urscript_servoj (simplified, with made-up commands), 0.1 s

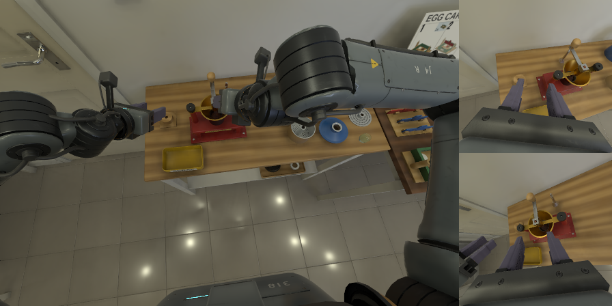R joints 94 32 -77 125 -84 -24 6, 483 -36 1082, 57 29 -77, 2 -94 -34, 47. L joints 71 56 -60 129 -74 -31 -51, 514 173 1040, 65 -26 -72, -38 -93 0, 47. Torso joints 465. Base. Camera 212 -7 1490, 31 -4 -95, -13 -99 0
right: servoj([1.6470, 0.5556, -1.3409, 2.1802, -1.4578, -0.4203, 0.1003])
right: rq_move(128)
left: servoj([1.2343, 0.9791, -1.0540, 2.2550, -1.2953, -0.5472, -0.8952])
left: rq_move(128)
set_torso([0.465])
set_base([0.000, 0.000, 0.0000])

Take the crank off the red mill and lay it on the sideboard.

right: servoj([1.8901, 0.2962, -1.6812, 2.0698, -1.4631, -0.5198, 0.2506])
left: servoj([1.2320, 0.9810, -1.0534, 2.2563, -1.2931, -0.5470, -0.8973])
set_base([0.000, 0.000, 0.0001])
